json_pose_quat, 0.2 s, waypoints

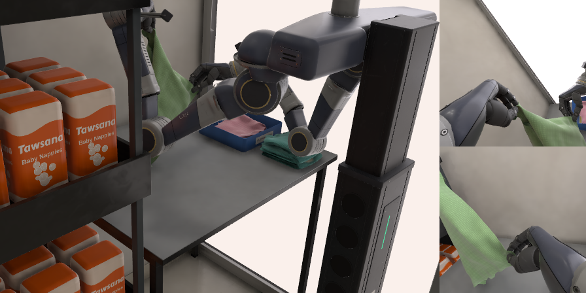R 550 -30 1024, 10 77 -62, 98 3 20, 0, tips 16 43 123, 21 57 125, 4 55 124, -12 52 122, -28 54 109. L 555 142 1237, 38 -52 -76, -49 58 -65, 0, tips 15 -45 121, 21 -58 125, 4 -56 124, -13 -53 122, -28 -55 109. Base. Camera -556 1014 1560, 61 -66 -44, -71 -70 6
{"right": {"position": [0.550, -0.030, 1.024], "rotation": [0.242, -0.595, -0.677, -0.360], "gripper": 0.000, "thumb": [0.016, 0.043, 0.123], "index": [0.021, 0.057, 0.125], "middle": [0.004, 0.055, 0.124], "ring": [-0.012, 0.052, 0.122], "little": [-0.028, 0.054, 0.109]}, "left": {"position": [0.555, 0.142, 1.237], "rotation": [0.098, -0.315, 0.884, -0.331], "gripper": 0.000, "thumb": [0.015, -0.045, 0.121], "index": [0.021, -0.058, 0.125], "middle": [0.004, -0.056, 0.124], "ring": [-0.013, -0.053, 0.122], "little": [-0.028, -0.055, 0.109]}, "base": [0.000, 0.000, 0.000]}

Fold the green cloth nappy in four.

{"right": {"position": [0.557, -0.038, 1.036], "rotation": [0.199, -0.609, -0.683, -0.349], "thumb": [0.018, 0.060, 0.115], "index": [0.020, 0.045, 0.121], "middle": [0.004, 0.051, 0.123], "ring": [-0.012, 0.051, 0.122]}, "left": {"position": [0.560, 0.154, 1.231], "rotation": [0.114, -0.370, 0.865, -0.318], "thumb": [0.017, -0.056, 0.117], "index": [0.020, -0.049, 0.122], "middle": [0.004, -0.053, 0.123]}}
